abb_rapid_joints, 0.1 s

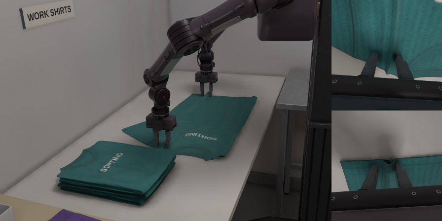R joints 59 58 -108 61 -43 6 14, 423 -486 15, 0 1 -100, -99 11 0, 34. L joints 65 17 -113 60 -53 -7 40, 488 124 15, 0 0 -100, -99 10 0, 36. Torso joints 900. Base. Camera 62 1405 687, 28 -89 -37, -96 -28 -6
T_ROB_R: MoveAbsJ [59.3,57.7,-108.4,60.7,-42.5,5.9,14.5], vmax, fine, tool0;
T_ROB_R: g_MoveTo 34.1;
T_ROB_L: MoveAbsJ [65.4,16.9,-112.7,60.3,-52.8,-6.9,40.0], vmax, fine, tool0;
T_ROB_L: g_MoveTo 36.3;
Set_torso [900.4];
Set_base [0.0,0.0,0.0];

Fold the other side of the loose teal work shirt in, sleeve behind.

T_ROB_R: MoveAbsJ [59.0,57.9,-108.5,61.3,-42.2,5.1,14.7], vmax, fine, tool0;
T_ROB_R: g_MoveTo 31.1;
T_ROB_L: MoveAbsJ [65.1,17.1,-112.8,60.6,-52.6,-7.2,40.1], vmax, fine, tool0;
T_ROB_L: g_MoveTo 31.4;
